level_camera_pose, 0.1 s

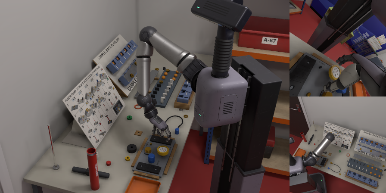R 82 1029 1285, -1 100 1, 80 1 -61, 69, tips 12 -3 104, 20 79 105, 5 79 105, -8 34 55. Base. Camera 1126, 0 53 85, 100 0 0
R520757571499600501580501439069t500500500i500500500m500500500r500500500 B500500500

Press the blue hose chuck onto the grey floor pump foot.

R519756586499600501581501442064t500503500i500499500m500497500
